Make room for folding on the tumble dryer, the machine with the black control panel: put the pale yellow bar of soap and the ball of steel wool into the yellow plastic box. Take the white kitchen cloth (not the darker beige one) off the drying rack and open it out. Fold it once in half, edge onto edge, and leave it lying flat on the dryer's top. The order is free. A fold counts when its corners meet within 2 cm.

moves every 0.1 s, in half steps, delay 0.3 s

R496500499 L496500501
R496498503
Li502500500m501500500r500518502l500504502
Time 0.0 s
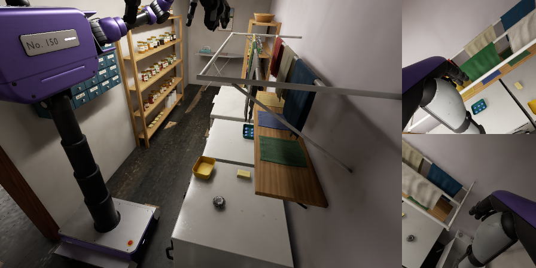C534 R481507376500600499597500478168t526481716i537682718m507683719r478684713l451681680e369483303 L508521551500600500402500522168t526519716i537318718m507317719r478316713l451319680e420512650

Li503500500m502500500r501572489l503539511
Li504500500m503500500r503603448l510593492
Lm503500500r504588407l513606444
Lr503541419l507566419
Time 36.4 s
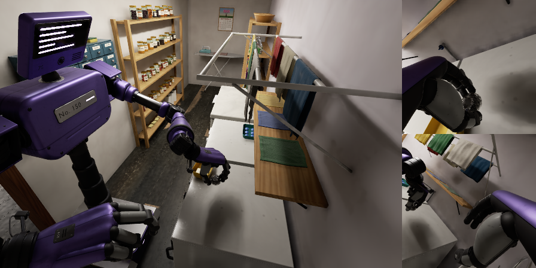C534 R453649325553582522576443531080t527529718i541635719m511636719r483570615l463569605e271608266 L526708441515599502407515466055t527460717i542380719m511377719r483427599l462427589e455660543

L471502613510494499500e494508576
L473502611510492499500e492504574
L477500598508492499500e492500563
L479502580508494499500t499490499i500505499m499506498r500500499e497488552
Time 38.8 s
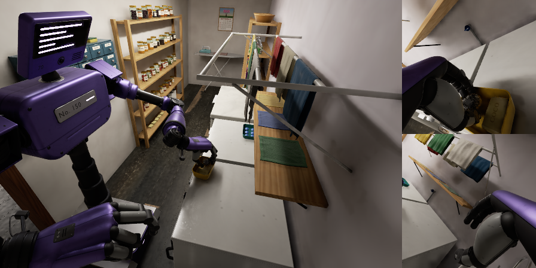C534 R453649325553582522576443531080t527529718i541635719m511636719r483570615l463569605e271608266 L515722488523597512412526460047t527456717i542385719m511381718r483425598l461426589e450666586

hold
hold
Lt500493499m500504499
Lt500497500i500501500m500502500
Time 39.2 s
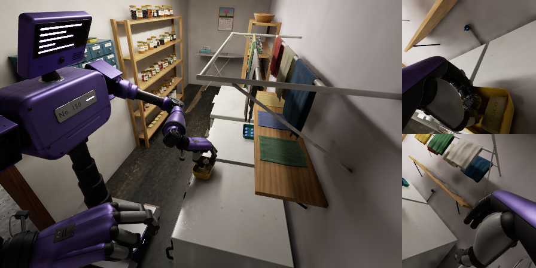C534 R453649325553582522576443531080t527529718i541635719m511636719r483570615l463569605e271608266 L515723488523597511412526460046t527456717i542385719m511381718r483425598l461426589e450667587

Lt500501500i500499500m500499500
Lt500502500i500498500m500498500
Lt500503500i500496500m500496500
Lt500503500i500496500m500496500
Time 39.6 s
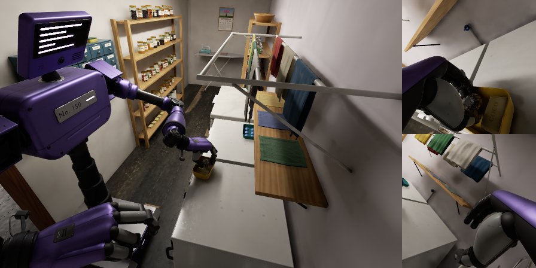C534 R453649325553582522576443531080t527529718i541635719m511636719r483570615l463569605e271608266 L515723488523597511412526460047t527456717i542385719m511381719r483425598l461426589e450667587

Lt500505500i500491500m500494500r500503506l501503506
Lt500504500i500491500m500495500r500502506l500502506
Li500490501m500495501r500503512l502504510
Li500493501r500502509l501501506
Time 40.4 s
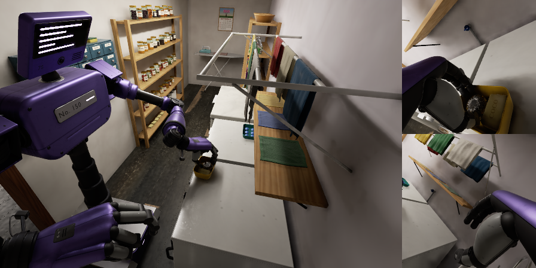C534 R453649325553582522576443531080t527529718i541635719m511635719r483570615l463569605e271608266 L515722488523597511412526460060t527460717i541374719m511374719r483429611l462430599e450666587

R514508578488486486500t500510500i500489500m500489500 L498446500500500498500t500501500i500503500m500500501r500501502l500501502e513476490
R519510601484480484500t500504499i500498500m500497499r500500499l501500499 L498432498503504496500t500498500i500504500m500502500r500501501
R521508616483478480500t499499500i500499500m500498500r500500501 L499428496503508492500t500496500m500504500l501501502
R527494617485478476500t500502500i500499500m500498500r500501500 L501434494504514486500t500488500i500510500m500511499
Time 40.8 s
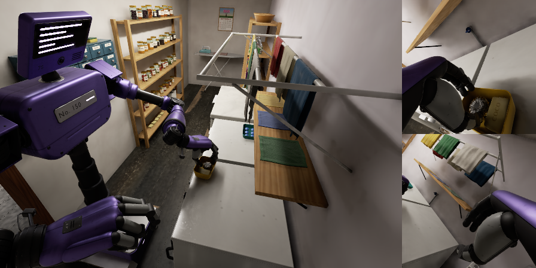C534 R455650333555580522571441538053t527543718i541622719m511622719r483570615l463569605e273609265 L515717488523597511412526460069t526465718i542369720m511371720r483429615l462430602e451665586

R534478609491482473500t501515497i499491498m500491498r500501497l500500497 L503442494504518482500t500498499i500503499m500502499e508470517
R540456598498484471500t500504500i500496500m500497500r499500500l500499500 L503448494505522478500t500495499i500505499m500503499r500500498l500500498e505470525
R543440588502488468500t500509498i500496499m500496499r500500499l500500499 L503452492505524474500t500497500i500506500m500505500r499500500l500501500e502474531
R545428574506490467500t499494501i501503501m500503501r500500502l500500502 L503458492505524474500t500498500i500504500m500504500e498478534
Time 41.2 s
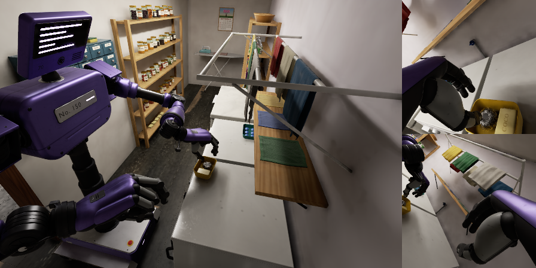C534 R462650356564574521555437555045t527546718i541618719m511617719r483571615l463569604e288617263 L516703487532594511412534468053t526457718i542377720m511379720r483430616l463431604e453659588

R543426568510492467500t499496501i500501501m500502501r500500501 L503460494505524476500t500498500i500504500m500504500r500500501l501500501
R548422561509494465500l501500501 L503460494505524478500
R552426561509496463500 L503460494505524476500t500496499i500503499m500502499r500499498l501499498
R559424556507500461500t500499500 L507458495503524474500t500499500i500502500m500502500r500499500l500500501
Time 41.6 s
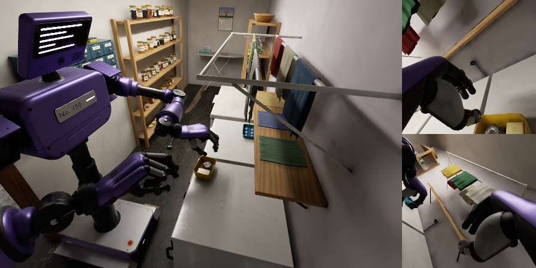C534 R473636373576559527535427558035t527553716i541615719m511613718r483571615l462569604e304627263 L519692485551586509415551485046t527455717i541382719m511382719r482430615l463432604e454652595

R560432548503502460500e615618560 L507458495503526474500i500501500m500501500l500500501e485478551
R563438543497506459500 L505458495503528474500t500496500i500501500m500502500r500500497l500500498e485474552
R566446537493510459500 L504456497503526474500t500501500i500499500m500499500r500501500l501500500
R568452533493512461500 L504456497503526476500t500497500i500502500m500502500r500500499l501500499
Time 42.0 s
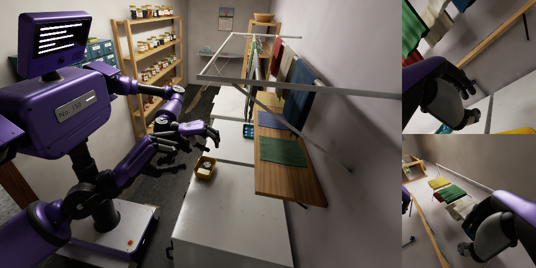C534 R486619386587538532515419556040t526549718i541615720m511615719r482570615l463568604e323649270 L521683483566575502425566503042t527453717i542385719m511384719r483429615l463431604e452647604

R569454531493512461500 L507458495505526474500t500500501i500500501m500500501r500500502l500500502
R569456531493512461500 L509456495506526472500t500497500i500501500m500501500r500499500l500499500e480480548
R569456531493514461500 L509454493504524472500t500501500r500500501l500500501e482480542
R571454527493512461500 L509452489504522472500m500499500e486486530
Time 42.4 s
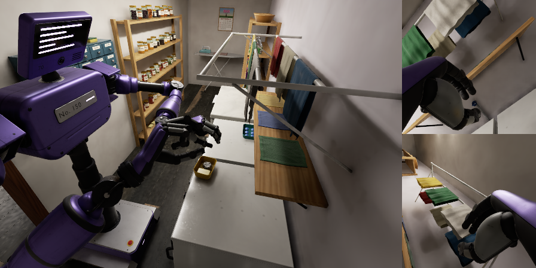C534 R500608392595517526498420560040t526548717i541615720m511615719r482570615l463568604e343667283 L523674482577563493439577517041t527452717i542385719m511385719r483430614l463432603e448642615

R571452525493510463500 L510452487506518471500i500499500m500499500e492492517
R568450519493506465500 L512450483506516469500e497494508
R563444510494502467500 L513446481504516466500e500496500
R558442502496498471500 L515446482504514466500e502498498
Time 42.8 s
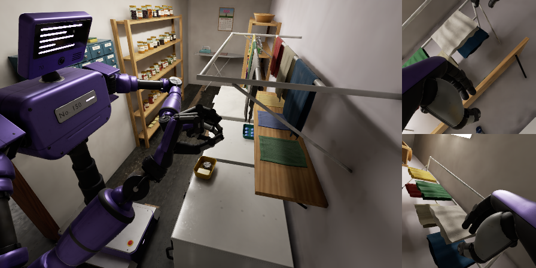C534 R517595398598488517480428567041t526548717i541615720m511615719r482570615l463568604e361679299 L526662479588544481463587532040t527452717i541386719m511385719r483430615l463432604e444638624

R551446497497496477500 L515446480506514467500e505498493
R537458495496494483500 L515448480507514465500e507496491
R523468495497496490500 L515446480507514465500e510494487
R510480497499500496500 L515446480506514467500e512490483
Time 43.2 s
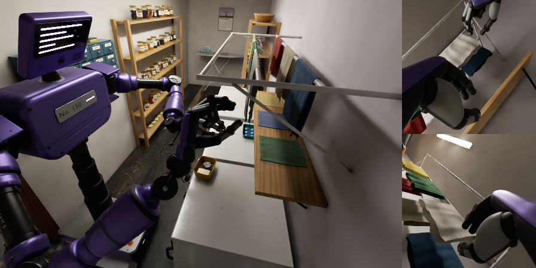C534 R531582400592465518463438569041t526548717i541615720m511615719r482570615l463568604e376675309 L530649474594523474489591539041t527452717i542385719m511385719r483430615l463432604e443636627

R502490500 L517444480506514467500e515488482
L516444482506514467500e517486476
L518446482506514467500e520484472
L521446481506514467500e522480469
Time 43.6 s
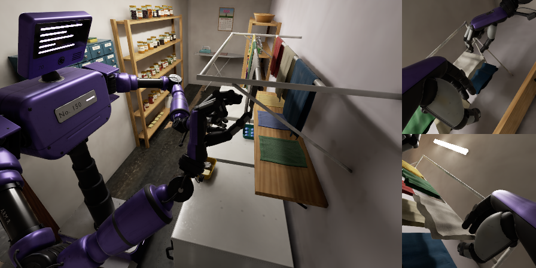C534 R536576400588458522456442569041t526548717i541615720m511615719r482570615l463568604e384667311 L534636469594500466516588544041t527452717i542385719m511385719r483430615l463432604e444633626

L521446481508514469500e525476463
L525442481508512469500e528474455
L531438480508512471500
L535444480507512475500
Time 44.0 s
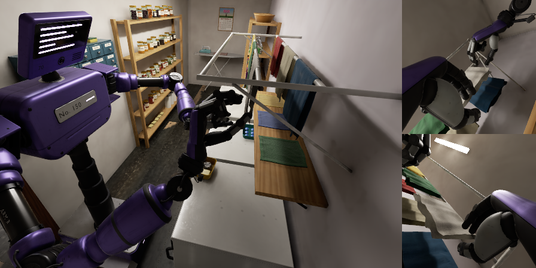C534 R536576400589459521457442569041t526548717i541615720m511615719r482570615l463568604e384667311 L537625465588480457540580545041t527452717i542385719m511385719r483430615l463432604e446629624

L537448483509510479500
L530458486508508485500
L519468490505504493500
R496496501 L509482495502500498500
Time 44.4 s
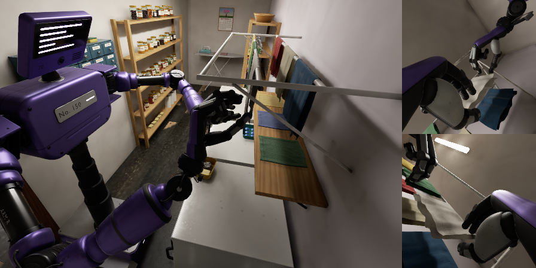C534 R536576400589459521457442569041t526548717i541615720m511615719r482570615l463568604e383667311 L544611460575462446564563544041t527452717i542385719m511385719r483430615l463432604e451621617

L502492500500498500500
hold
hold
L496498499
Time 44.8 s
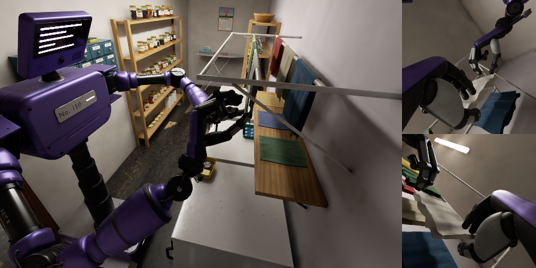C534 R536576400589459521457442569041t526548717i541615720m511615719r482570615l463568604e383667311 L548605457570460441569557543041t527452717i542385719m511385719r483430615l463432604e453616613

hold
hold
hold
L496498499
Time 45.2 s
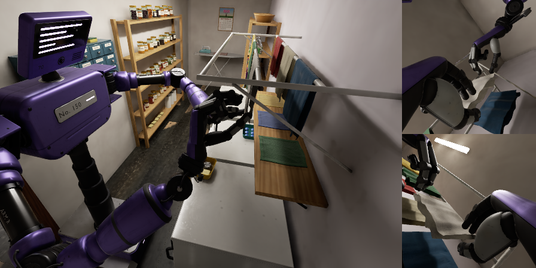C534 R536576400589459521457442569041t526548717i541615720m511615719r482570615l463568604e383667311 L548605458571459442569558544041t527452717i542385719m511385719r483430615l463432604e453617613

L496498499
hold
hold
R498496502 L498494498
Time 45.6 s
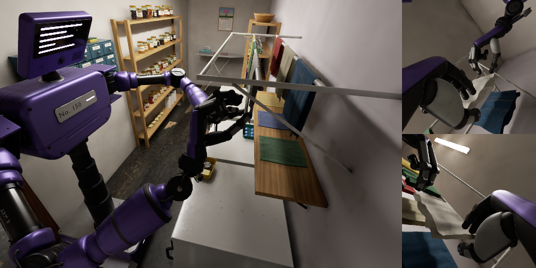C534 R536576400589459521457442569041t526548717i541615720m511615719r482570615l463568604e383667311 L548605458571459442569558544041t527452717i542385719m511385719r483430615l463432604e453617613

R499494504 L499488494
R501490508 L500480488
R503486510 L500474486
R502484514 L502468482e517490460
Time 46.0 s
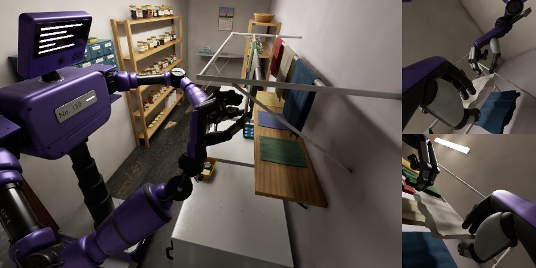C534 R536576400589459521457442569041t526548717i541615720m511615719r482570615l463568604e384667311 L548605457571459442569558544041t527452717i542385719m511385719r483430615l463432604e453617612

R502484516 L502466482
R504486519 L500468482
R503490521 L498472488
R503492527 L497476494
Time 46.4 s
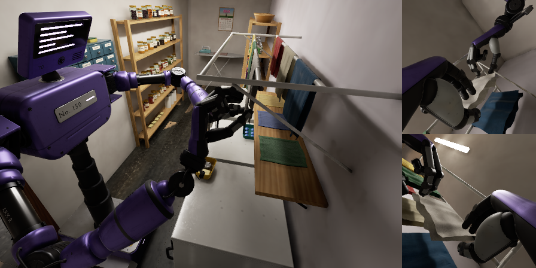C534 R537574402589459521457442569041t526548717i541615720m511615719r482570615l463568604e385666312 L549599454571459442569558544041t527452717i542385719m511385719r483430615l463432604e454614610

R502496529 L496480497
R502498529 L496482499
R503500527 L498482500
R501506524 L496482499
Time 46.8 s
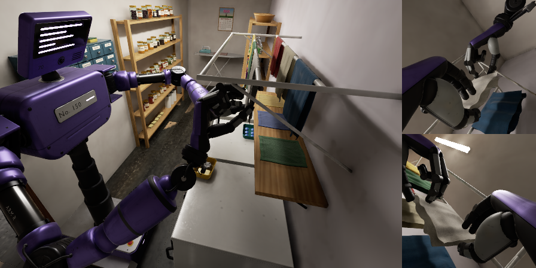C534 R539572407589459521457442569041t526548717i541615720m511615719r482570615l463568604e388665315 L549594451571460442569558544041t527452717i542385719m511385719r483430615l463432604e455612608

R499512520 L496480501
R496522514 L496480503
R495530509t500504500i500495500m500496500 L497482508t500497500i500503500m500504500
R493536505t500512500i500487500m500488500 L496488514t500489500i500511500m500511500
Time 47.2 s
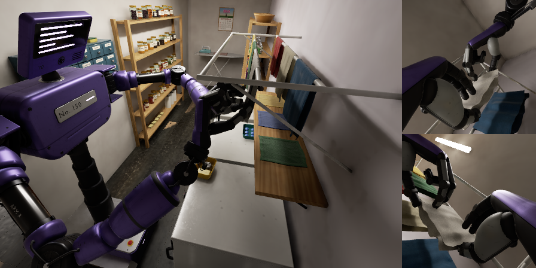C534 R540573412589459521457442569041t526548717i541615720m511615719r482570615l463568604e391667319 L549591451571459442569558544041t527452717i542385719m511385719r483430615l463432604e455610609

R494536501i500487500m500488500 L495490520i500511500m500511500
R494532499t500511500i500488500m500487500 L495494526t500490500i500512500m500512500
R494526497t500504500m500494500 L495496526t500491500i500505500m500505500
R496520497t500503500m500496499 L497500520t499498500i500505500m500505500
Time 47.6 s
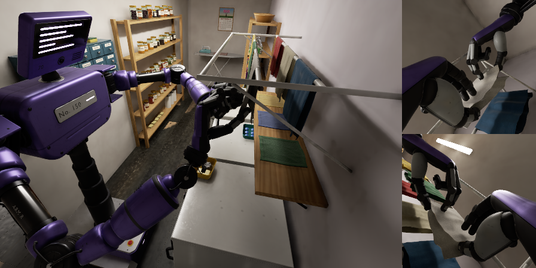C534 R539580414589459521457442569026t526555718i541607720m511608720r482570615l463568604e389671321 L549588453571460442569558544028t527446717i542391719m511391719r483430615l463432604e454609610

R497512496t500503500 L500500514t499497500i500503500m500503500
R499506496t500504499i500496499m500497499r500500499 L501502510t500499499i500501499m500501499
R498504498t501512496i499492497m500493498r500501495l500501496 L501504506t501489497i499505498m500504498r500500496l501500497
R498502498t502518494i498489496m499490496r500500495l501501495 L499502504t502481494i498508497m499508496r500500495l501499495
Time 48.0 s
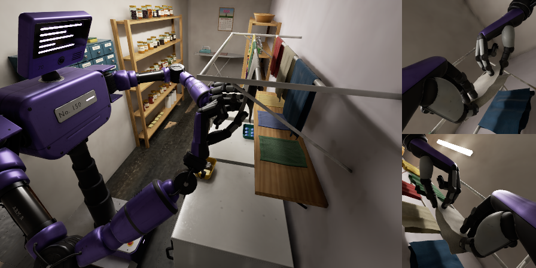C534 R539586413589459521457442569010t526562718i541598720m511599719r482570615l463568604e387675322 L549587457571460442569558544011t526437717i542400719m511400719r483430615l463432604e453609614

R498502498t501512496i499493498m500493498r500500495 L500502502t502480494i498509497m499509496r500500495
R499502496t501506498i499496499m500497499r500501495l501501496 L499502504r500500495l501499496
Rt501504499m500498500r500501495l501501496 L499502504t501489496r500499495l501499496
R498500498t500502500i500498500m500499500r500501495l501501496 Li499507498m500505498r500499495l501499496
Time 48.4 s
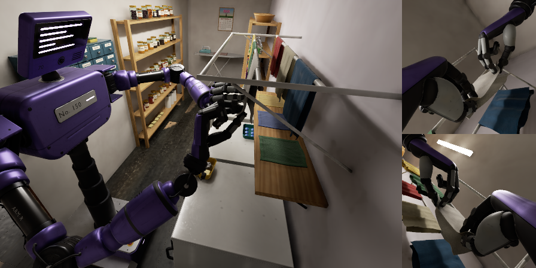C534 R539587412589459521457442569000t527571715i541592718m511592717r483571611l463569600e387675321 L550588459571459442569558544000t527426714i541405718m510406716r483430611l463431600e452609615

Rt500500501i500499500m500500501r500501495l500501496 L498498502i499507498r500499495l500499496
Rt500499500r500501495l500501496 Lt501491497i499506498m500504499r499499495l500499496
Rt500505499i499496499m500497499r499502496l500501497 Lt501489496i498507498m500505498r499499495l500499496
Rt501513496i499492498m499493497r499502498 Lt501488496r499499496l500499496
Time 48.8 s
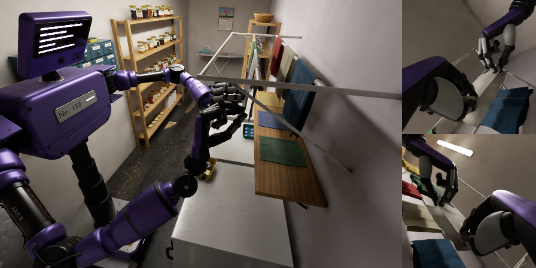C534 R539588412589459521457442569000t527571716i541592718m511592718r483571606l463571596e387675321 L550589459571459442569558544000t527425714i541404718m510406716r483429606l463430596e452609615

Rt502518494i498490497m499492496r499502498l500501499 Li498508498m500506498r500498497l500499497
Ri498490496m499491496r500502497l500501498 Ll500499498
Rt502518494 Lt501487496r499497498l500499499
Rr500502498 Lt501486495i499508497m500506497
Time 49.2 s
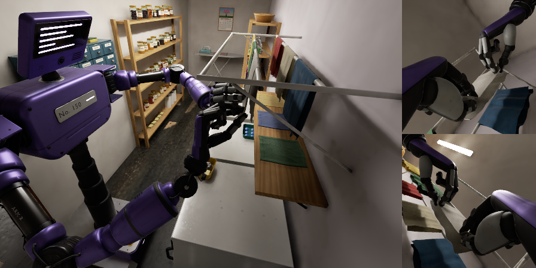C534 R539588412589459521457442569000t527571716i541592719m511592718r482573601l462572592e386675321 L550589459571459442569558544000t527426715i541405718m511407717r483428600l462428591e452609615

Rl501500499 Lr499498499
Ri497490496 Li499509497m499507497
hold
Rr499500499
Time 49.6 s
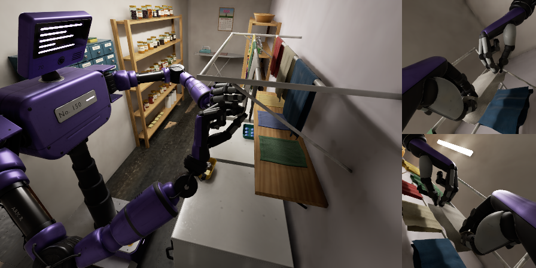C534 R539588412589459521457442569000t527571716i541592719m510591718r483575599l461573590e386675321 L550589459571459442569558544000t527426715i541405719m511407717r482426598l461427589e452609615

hold
hold
hold
hold
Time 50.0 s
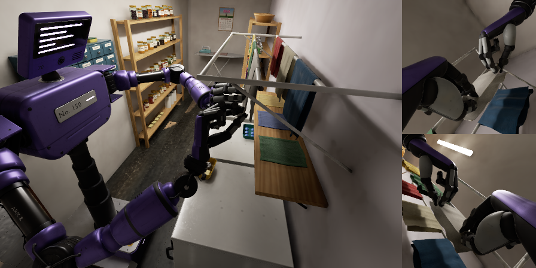C534 R539588412589459521457442569000t527571716i541592719m510591718r482575598l462573589e386675321 L550589459571459442569558544000t527426715i542406719m510407717r482425598l461427589e452609615

hold
hold
hold
hold
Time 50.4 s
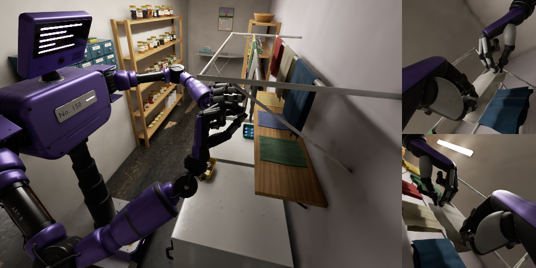C534 R539588412589459521457442569000t527571716i541592719m510591718r482575598l461573589e386675321 L550589459571459442569558544000t527426715i542406719m510407717r482425598l461427589e452609615

hold
hold
hold
hold
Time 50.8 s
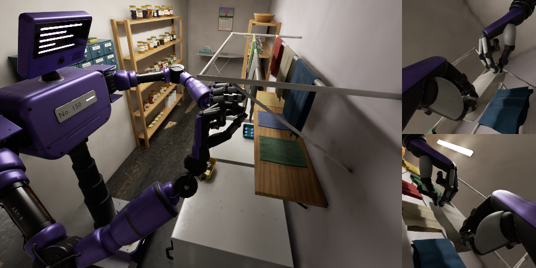C534 R539588412589459521457442569000t527571716i541592719m510591718r482575598l461573589e386675321 L550589459571459442569558544000t527426715i542406719m510407717r482425598l461427589e452609615

hold
hold
R488500500499500504500 L490500503501502504500e508500483
R479500503501500510500 L479500503503502508500e503496494
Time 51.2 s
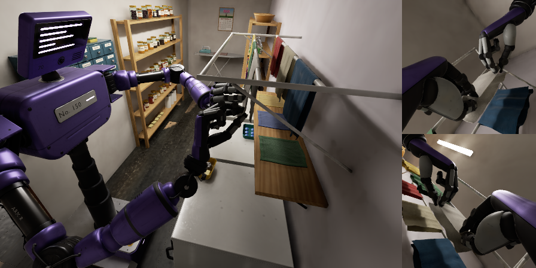C534 R539588412589459521457442569000t527571716i541592719m510591718r482575598l461573589e386675321 L550589459571459442569558544000t527426715i542406719m510407717r482425598l461427589e452609615

R463500503504500517500 L465500504504502517500e494492511
R449496505505500523500 L451496506507502523500t501485495
R439506506504500531500 L441504506510504530500
R430500507506498533500 L434500508510506532500
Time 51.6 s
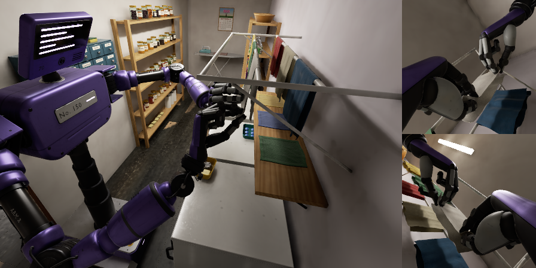C534 R538589412591464521460439569000t527571716i541592719m510591718r482575598l461573589e385676319 L548590459572463441567560544000t527426715i542406719m510408717r482425598l461427589e451608617

R430506507507498537500 L432504507512508534500m500507497
R430506507507498535500 L430504507511508536500e473478537
R432506509505498535500 L433502505509508536500e476470529
R434504508506498533500 L433502505510508534500
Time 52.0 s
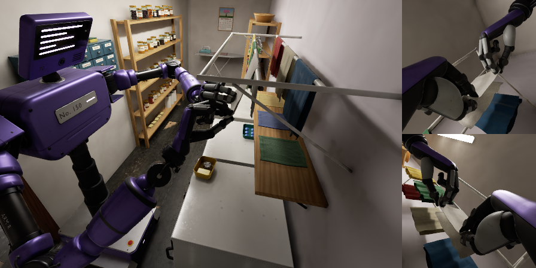C534 R526592413597487519477429566000t527571716i541592719m510591718r482575598l461573589e377679312 L536592460577485438552571547000t527426715i542406719m510407717r482425598l461427589e444604628

R434506508505498535500 L433506503512508534500
R437504506507498535500 L435504502512508534500
R437504502507496537500e496458469 L436504498510510534500e485466508
R438510498505496537500 L434506493510510532500
